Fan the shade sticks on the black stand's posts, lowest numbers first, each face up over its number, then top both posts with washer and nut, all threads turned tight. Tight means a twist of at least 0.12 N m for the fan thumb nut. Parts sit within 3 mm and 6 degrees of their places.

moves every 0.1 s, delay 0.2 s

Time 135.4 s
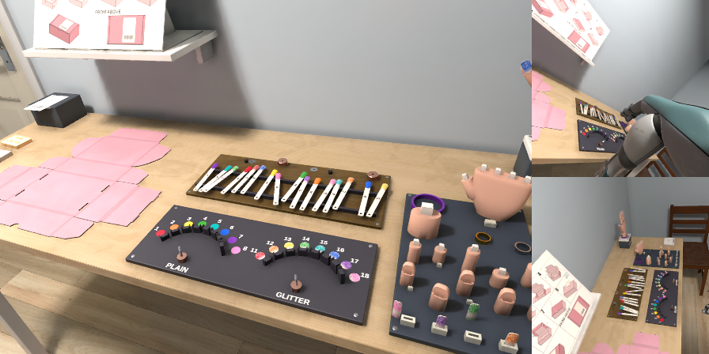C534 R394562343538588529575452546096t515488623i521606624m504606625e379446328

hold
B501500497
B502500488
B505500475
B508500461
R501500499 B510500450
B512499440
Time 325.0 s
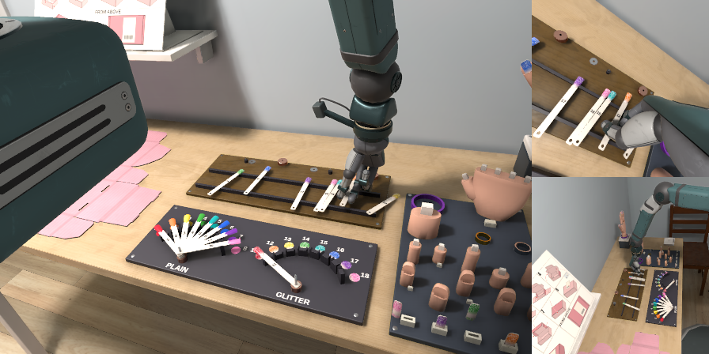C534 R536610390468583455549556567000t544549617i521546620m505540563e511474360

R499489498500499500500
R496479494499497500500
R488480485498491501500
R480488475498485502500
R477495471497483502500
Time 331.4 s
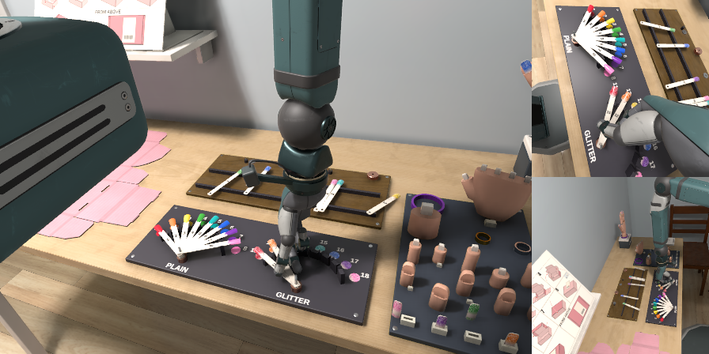C534 R507611351507577437483563575000t550545618i521546620m505540563e509465359

R511477508500509499500
R518484512500514499500
R523491516500517499500
R523497517500518499500
R523499517501518498500
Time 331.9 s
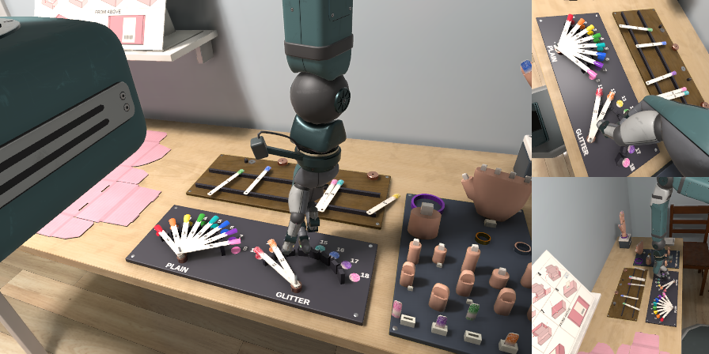C534 R513603355497577437497563577000t550545618i521546620m505540563e510457356

R523500516501518498500
R523500516500518499500
R523500516500518499500
R524500517501518498500
R524500517501518498500
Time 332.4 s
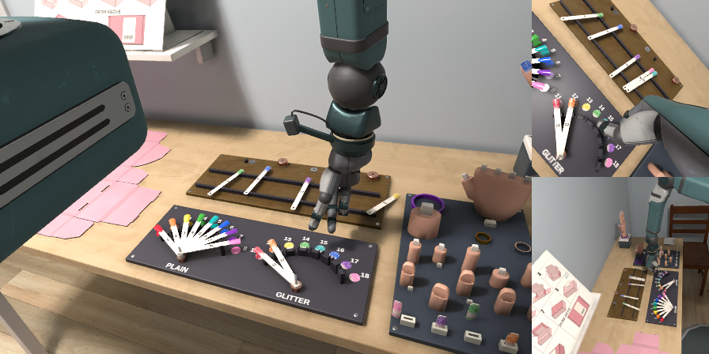C534 R526602365477578442527563573000t550545618i521546620m505540563e513460354

R523500516501518498500
R523500516501518499500
R524500516501518499500
R524500516501517499500
R524500516501517498500
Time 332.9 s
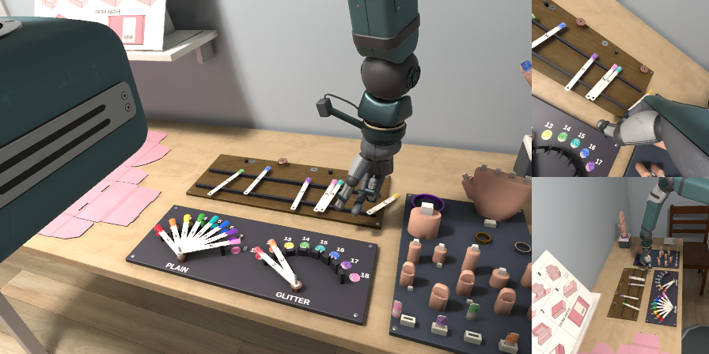C534 R536603373462579452548561563000t550545618i521546620m505540563e515464352

R524502516501518498500
R522509515501516499500
R518515513501513499500
R511518508501508499500
R504517503
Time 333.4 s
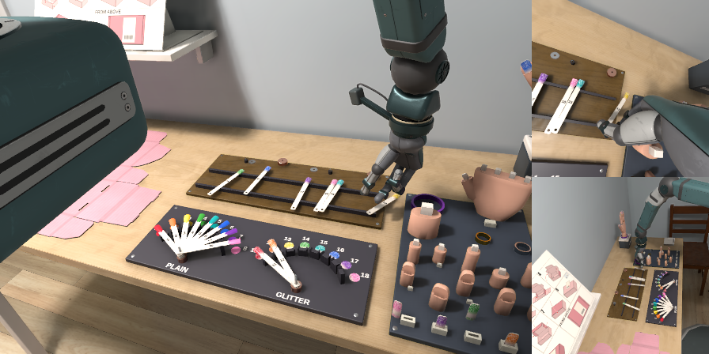C534 R547606381452580465565560547000t550545618i521546620m505540563e518473352

R501511500
hold
R500500500
hold
Rt499502500
Rt502502499
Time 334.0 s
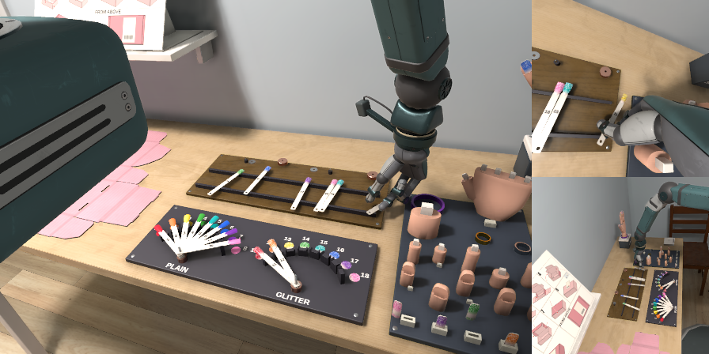C534 R549611382451581467567559545000t550546618i521546620m505540563e518478352

hold
Rt502501499
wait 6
R501501499500501500500t500498500
R501502498
R501504498
R500506499
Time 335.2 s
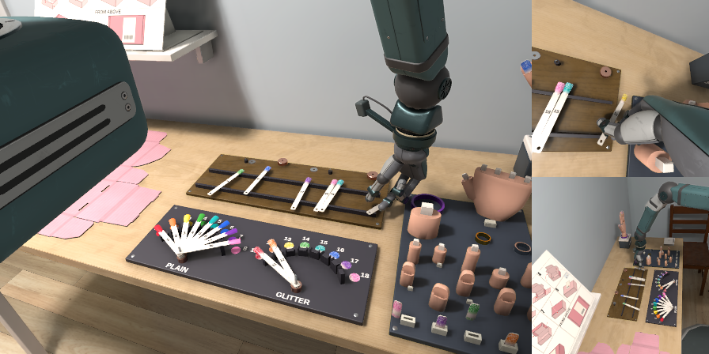C534 R549611382451581468567559545000t552546617i521546620m505540563e518478352

R500508500
R500507500
R500504501
R499501502
hold
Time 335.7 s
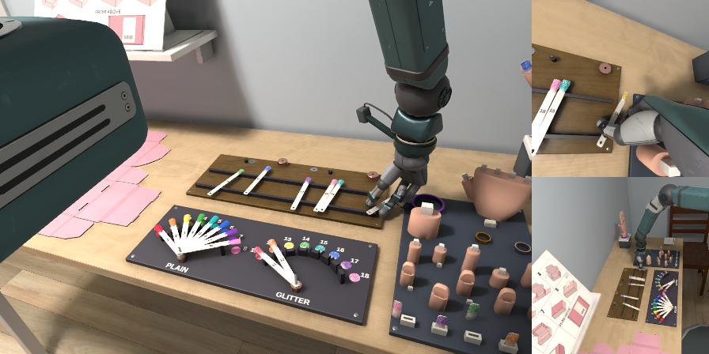C534 R549614381451581468567559545000t552545617i521546620m505540563e519481352

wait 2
Rt497500501
hold
Rt497500501
Rt497500501
Rt497500501
Rt497500501
Rt497500501
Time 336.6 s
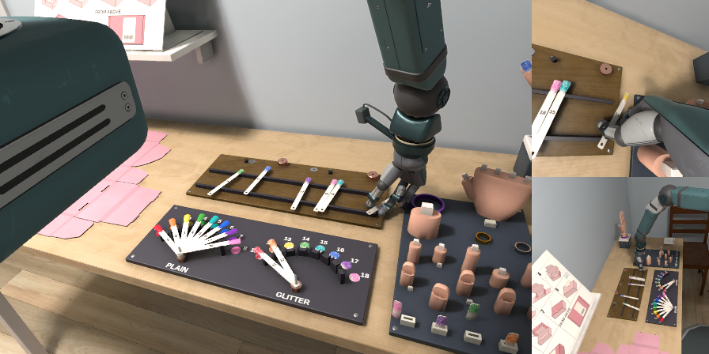C534 R549614382451581468567559545000t548545618i521546620m505540563e518481352

Rt497501501
Rt497501500
Rt497501500i500499500
Rt497501500
Rt497502500
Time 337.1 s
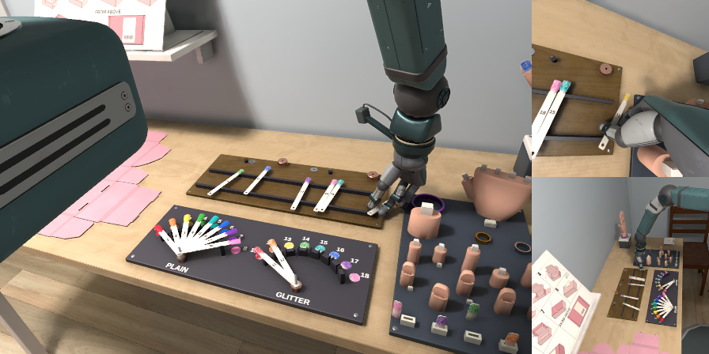C534 R549614382451581468567559545000t544546619i521546620m505540563e518481352

Rt497503500
hold
hold
Rt498501500
hold
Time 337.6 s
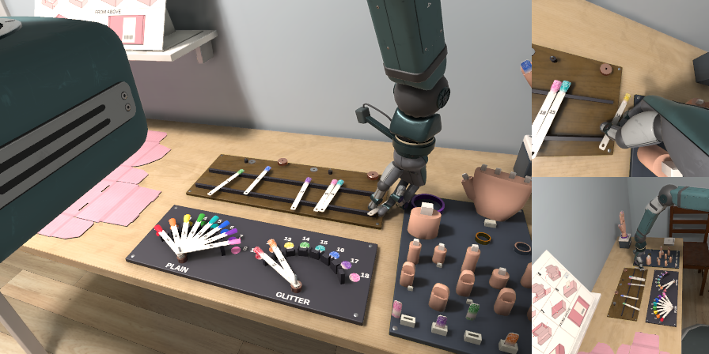C534 R549614382451581468567559545000t543546620i521545620m505540563e518481352

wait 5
R499499500
R499497500
R500495500
R501493500
R501493500
R500493500
hold
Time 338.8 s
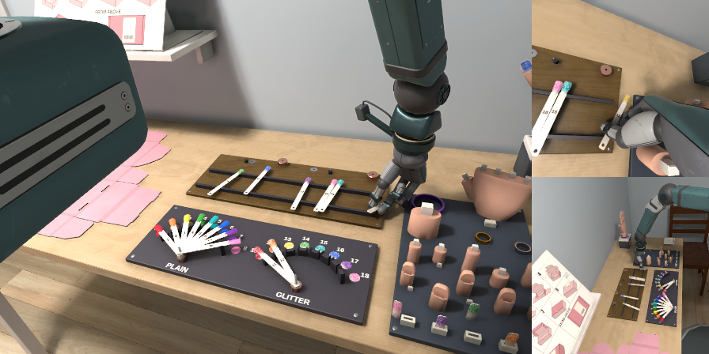C534 R549612382451581468567559545000t543546619i521545620m505540563e518479352

R500498500
hold
hold
R500495500
R500490500
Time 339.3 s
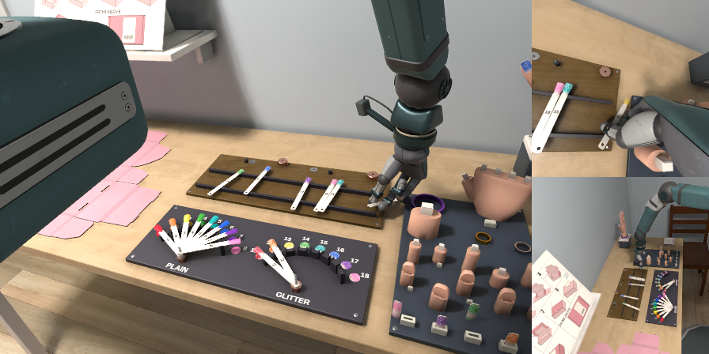C534 R549610382451581468567559545000t543547619i521545620m505540563e518478352

R500487500
R499488500
R500488500
R500489500
R500493500
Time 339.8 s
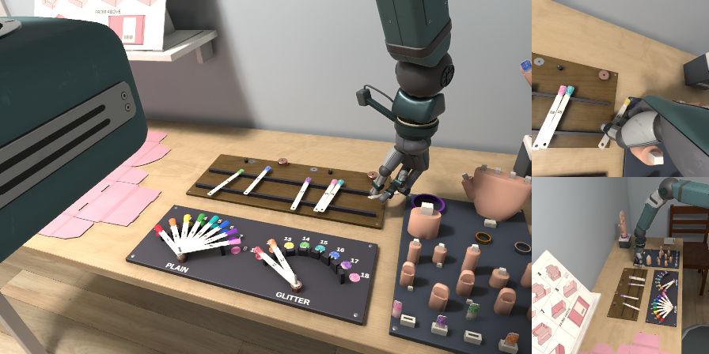C534 R549605382451581468567559545000t543547619i521545620m505540563e518472352

hold
hold
hold
R496500503502493498500
R491500506504487495500
R488501507504484494500
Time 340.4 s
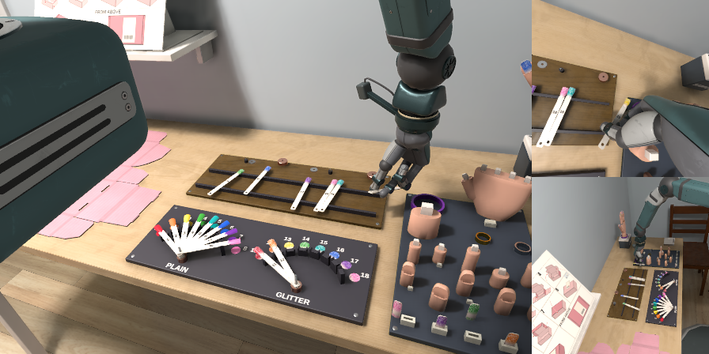C534 R548603382453582467566558548000t543547619i521545620m505540563e517470352

R488501507504484493500
R488504507504483493500
R489507507504484493500
R491514506503488495500
R494519504502492497500
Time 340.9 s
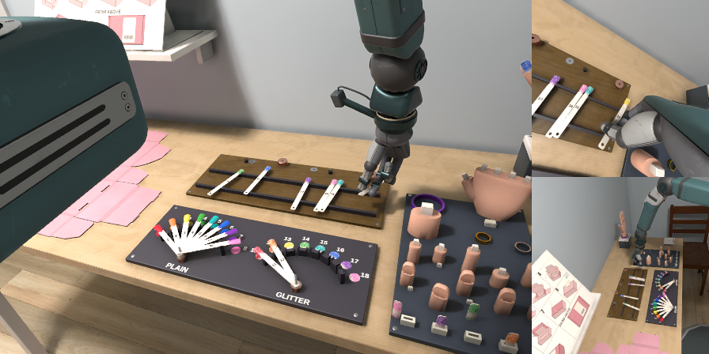C534 R543605386474589462555546569000t543547619i521545620m505540563e514467355

R497520502501496498500
R499515501
R499509500
R499503500500500500500
hold
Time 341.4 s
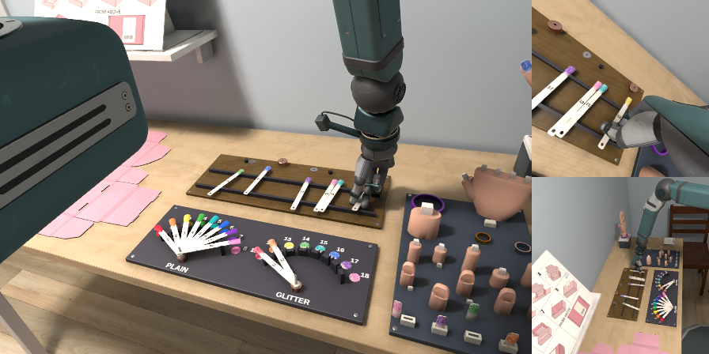C534 R542613387480590462551543574000t543547619i521545620m505540563e513473357

hold
Rt500497501
Rt500496501
hold
Rt500497501
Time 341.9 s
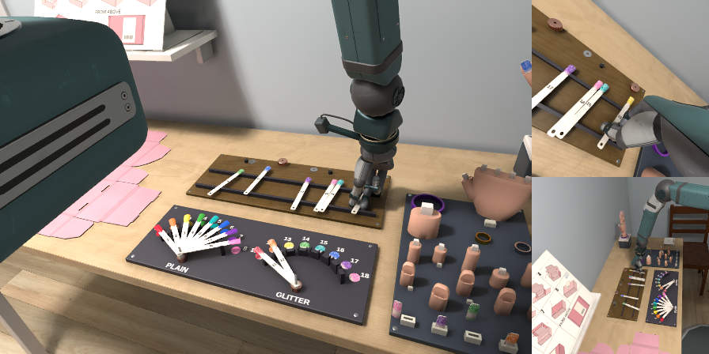C534 R542613387480590462551543574000t543546620i520544619m505540563e513473357

Rt500500501
Rt500502500
hold
hold
hold
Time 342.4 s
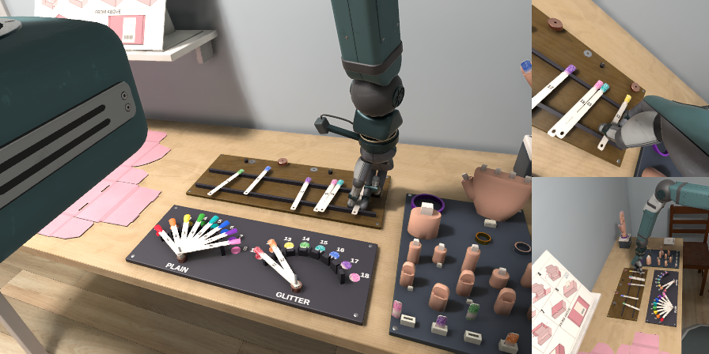C534 R541613387480590462551543574000t544545620i520544619m505540563e513473357

Rt502500499
Rt500500499
Rt500500499
R501500500t502500499
Rt505500499
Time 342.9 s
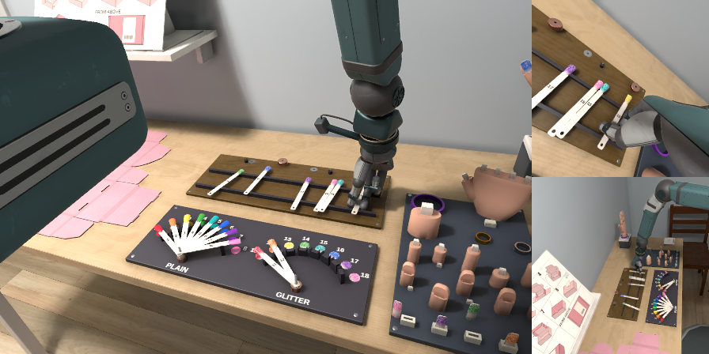C534 R541613387480590462551543574000t545545619i520544619m505540563e513473357

R501500500t505500499
hold
R500500500
hold
R501500500
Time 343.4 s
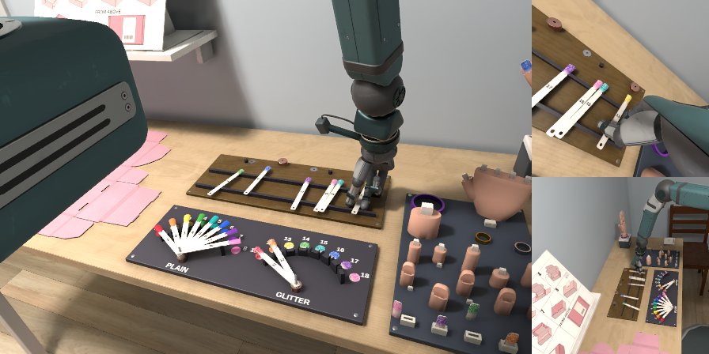C534 R542613387480590462551543574000t550545618i521545620m505540563e513474357

hold
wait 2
R500494500499501501500
R501489501498502503500
R502491501495505506500
R502498502493506508500
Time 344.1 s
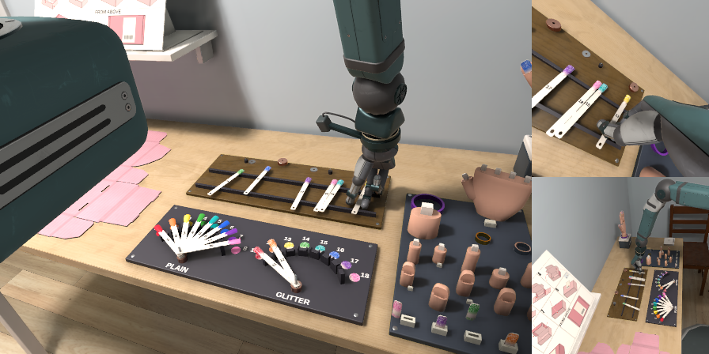C534 R542610387477589460552546572000t550545618i521545620m505540563e513472357

R501501501495504506500
R501501501498502503500
hold
R500500500500500500500
Rt496502501
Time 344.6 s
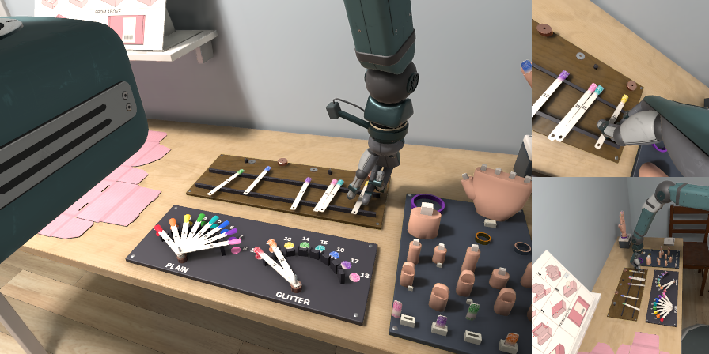C534 R542610387468584457552554566000t550545618i521545620m505540563e514475357

R500500500
hold
hold
hold
hold
hold
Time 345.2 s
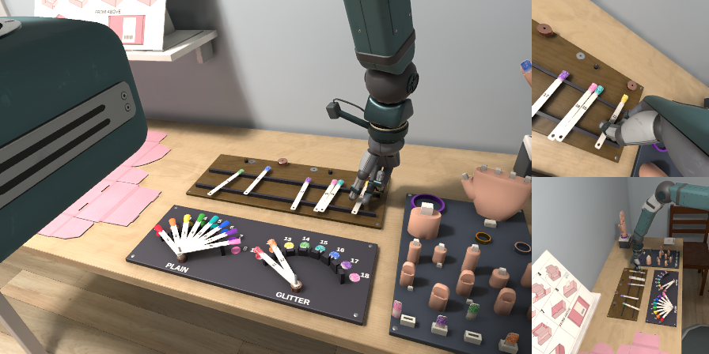C534 R542610387468584457552554567000t546547619i521545620m505540563e514475357

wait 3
R500503500499500501500t500499500
R500507500498500502500
R500509500
R500508500
R500504500t500501500
hold
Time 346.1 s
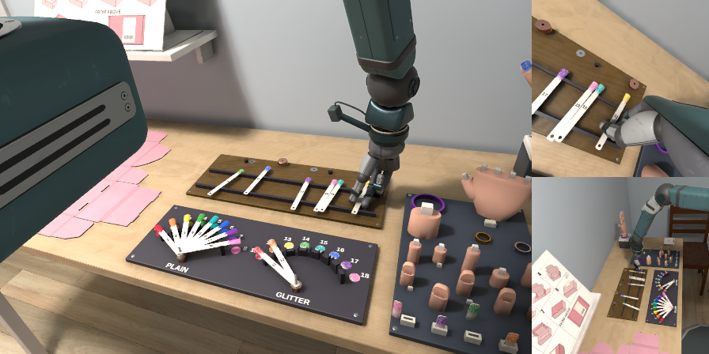C534 R542613387467583455551556566000t546546619i521545620m505540563e514479357

hold
Rt497500501
hold
Rt497499501
Rt497499501i500501500
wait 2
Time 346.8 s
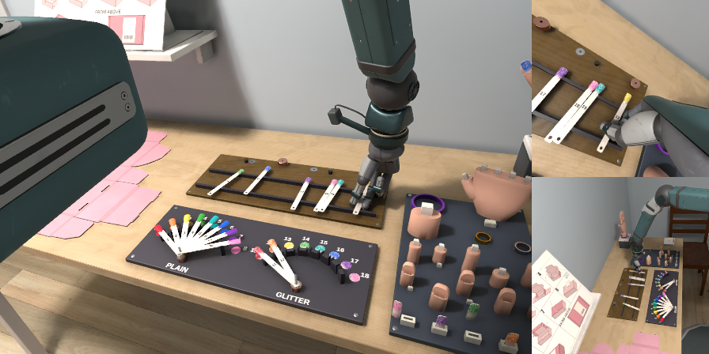C534 R542613387467583455551556566000t544546620i521545620m505540563e514479357

Rt498499500
Ri500501501
Rt498500500
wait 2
R500499499
R500497499
R500495500
R500494500
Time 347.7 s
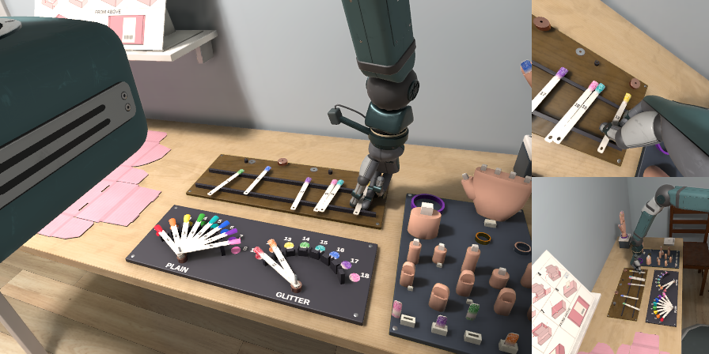C534 R542613387467583455551556566000t543545620i520545620m505540563e514479357

R500493500
R500493500
R500495500
hold
hold
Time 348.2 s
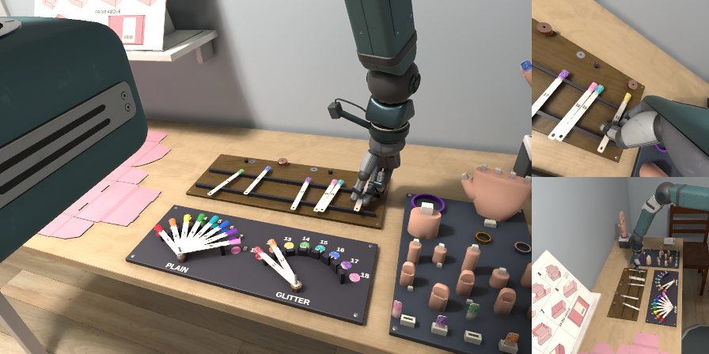C534 R542610387467583455551556566000t543545620i520546620m505540563e514476357

hold
R499490499
R495480495499498501500
R485480485498493501500
R474487473498489502500
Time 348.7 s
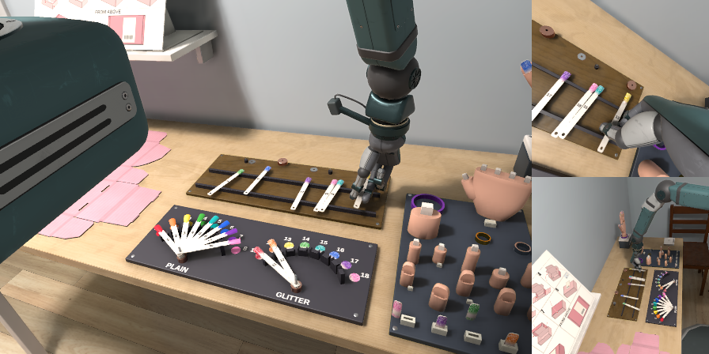C534 R542606386467583455550556566000t543545620i520546620m505540563e513471357

R468494465497486502500
R466498463497485503500
R465500462497485503500
R465500462497485503500
R465500463497485503500
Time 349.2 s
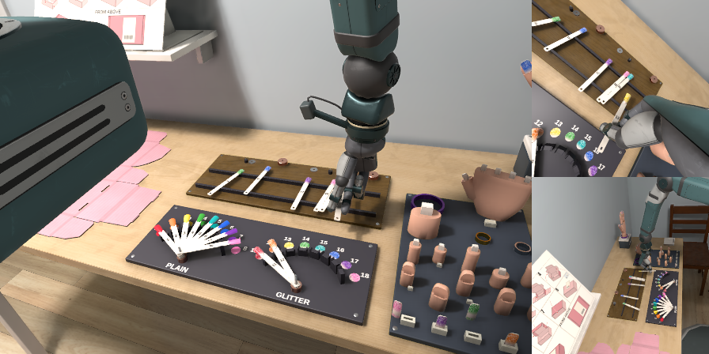C534 R526603369476580444531560573000t543545620i520546620m505540563e512460355

R467501465498486503500
R471503469498488503500
R476505474498490503500
R484509483499494502500
R492512492499497501500
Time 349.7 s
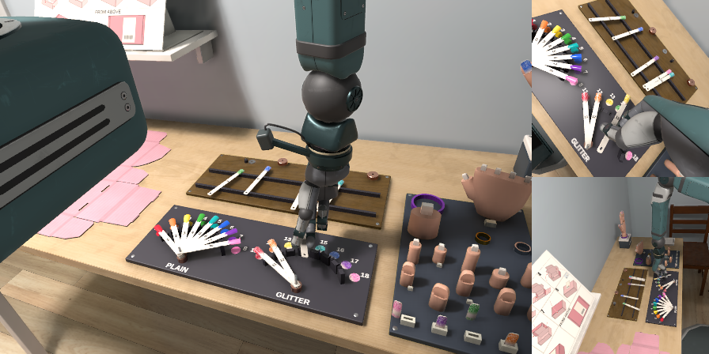C534 R511603352486577437511564576000t543545620i520546620m505540563e511457355

R498509497
R500504500
hold
hold
R499500501500499500500
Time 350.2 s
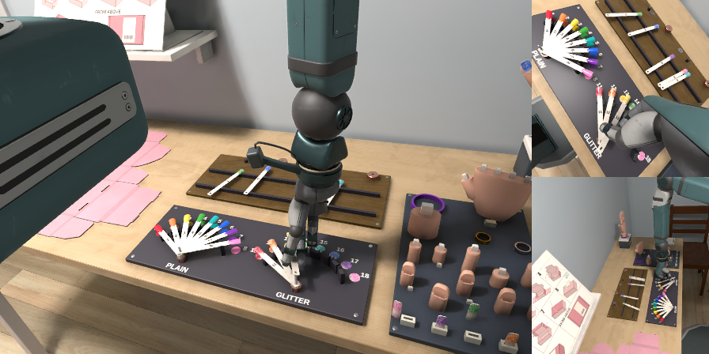C534 R508607350487576436508565576000t543545620i520546620m505540563e511461356

R499501502501498500500
R499502502
R499503501
R500504500500500500500
R501504500
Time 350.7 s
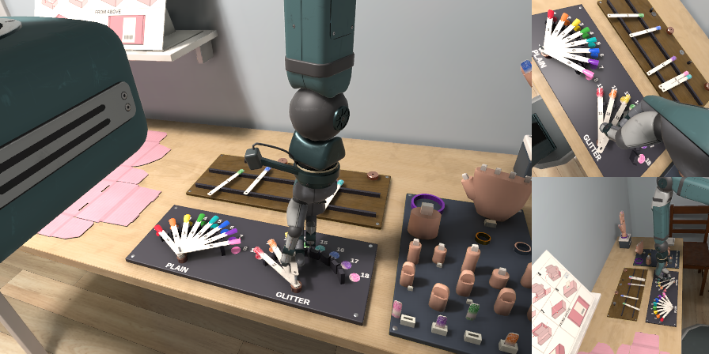C534 R508608350489576436507564576000t543545620i520546620m505540563e511461356

hold
R500502500
hold
R500502500
hold
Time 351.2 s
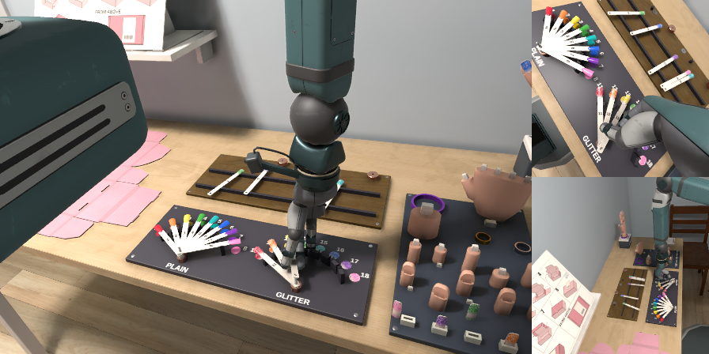C534 R508609350489576436507564576000t543545620i520546620m505540563e511463357

hold
hold
R500502500
R500504500500501500500
R501504500
hold
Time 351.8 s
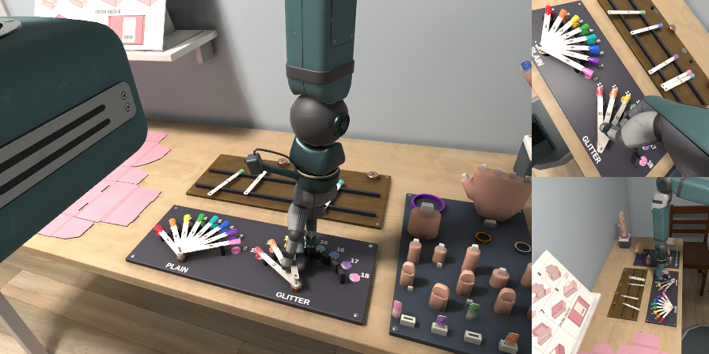C534 R508610350489576436507564576000t543545620i520546620m505540563e512464357

R501500501
Rt497501500
hold
hold
Rt501500500
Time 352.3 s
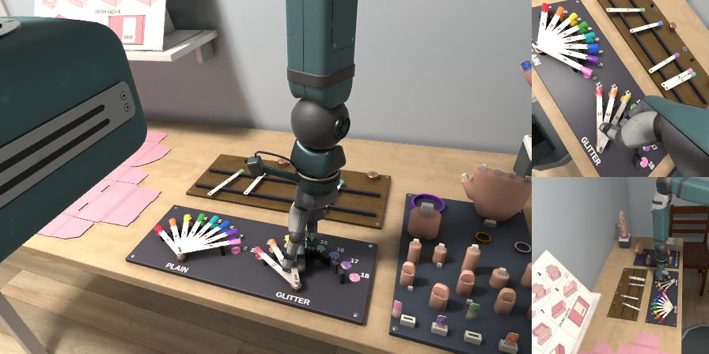C534 R508611350488576437507564576000t543545620i520546620m505540563e512464357

hold
hold
hold
Rt500501500
Rt501500500
hold
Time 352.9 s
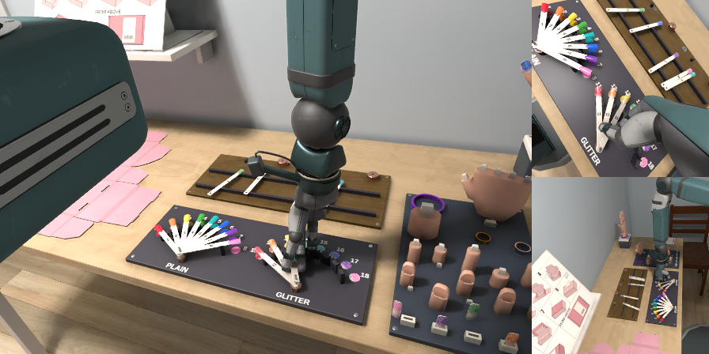C534 R509611351488576437507564576000t545545620i520546620m505540563e512464357

hold
Rt501500500
hold
hold
Rt501500500
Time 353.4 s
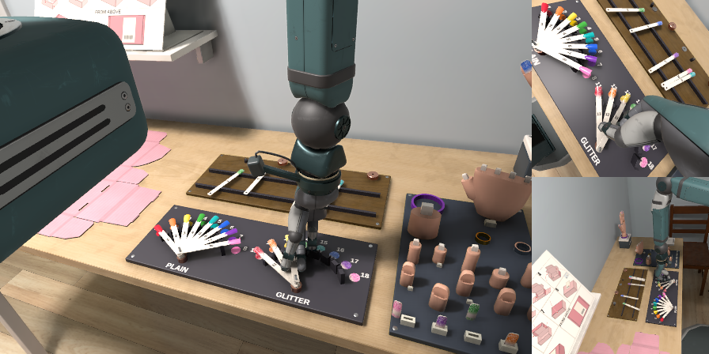C534 R509611351488576437507564576000t546545620i520546620m505540563e512464357

Rt509501497
R501500500
hold
R501500500
hold
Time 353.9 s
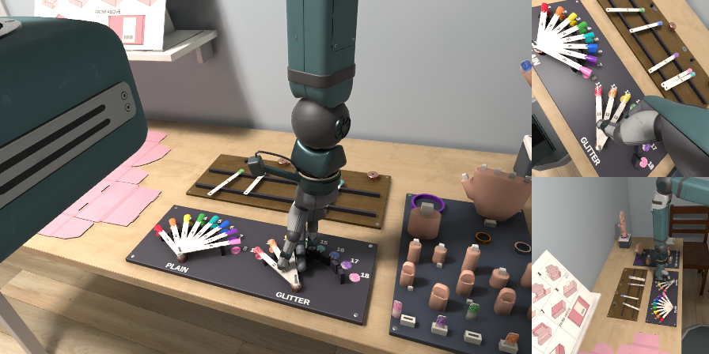C534 R509611351488576437507564576000t555545617i520546620m505540563e512464357

hold
R499489502
R497478506500502499500
R489478519500505499500
R481485533501508498500
R477493543501511497500
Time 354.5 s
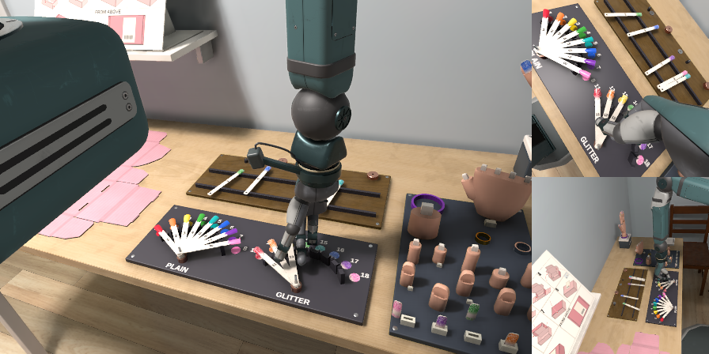C534 R507604354487577437510564576000t555545617i520546620m505540563e508458358

R476497545501512498500
R475499545502513498500
R475500545502514498500
R475500545502515498500
R476500546503515499500
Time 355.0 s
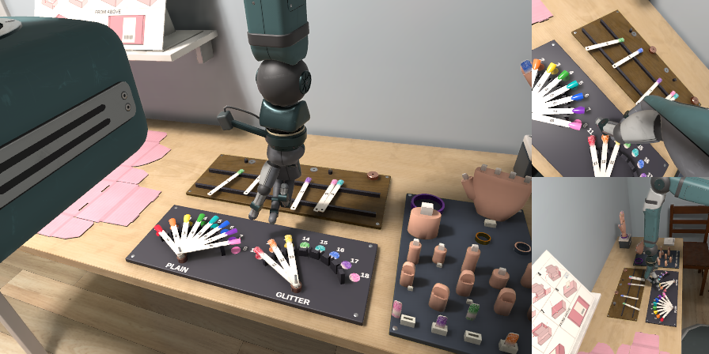C534 R495602375478579442527562574000t555545617i520546620m505540563e492457369

R476500545503516499500
R475500545503517499500
R475500544503517500500
R476501543503517500500
R481508535503514500500
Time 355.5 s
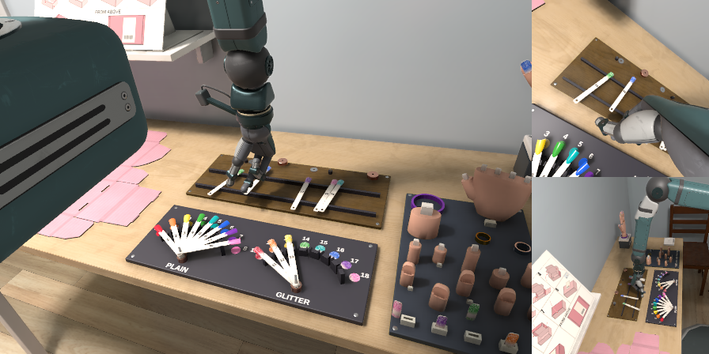C534 R482602399465581454548558566000t555545617i520546620m505540563e479460376

R486515526503511500500
R492519514502506500500
R497517506
R500511501
hold
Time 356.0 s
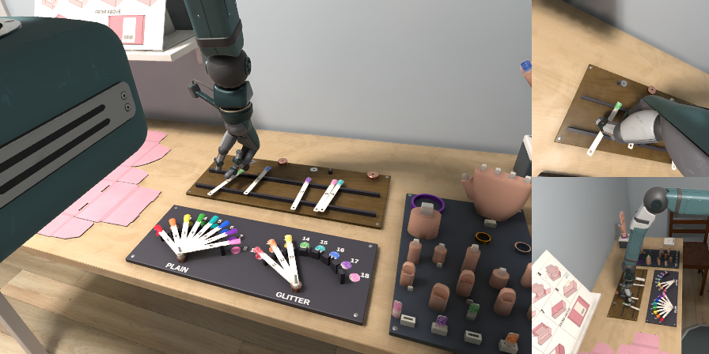C534 R474609413457583464560556557000t555545617i520546620m505540563e473468380

R500500499
hold
Rt491502502i500499499
hold
Rt493501501
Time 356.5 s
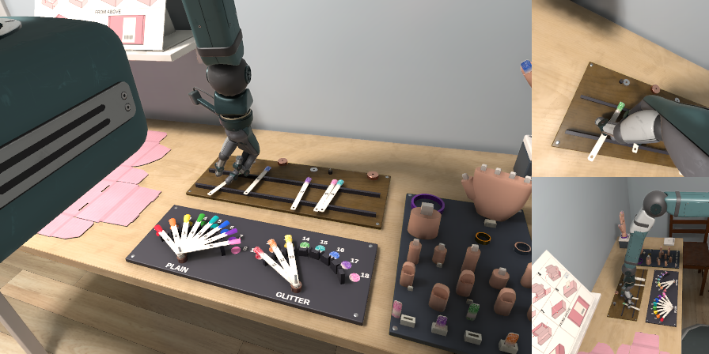C534 R474610413457583464560556558000t555546617i520546620m505540563e473469380

hold
hold
hold
hold
hold
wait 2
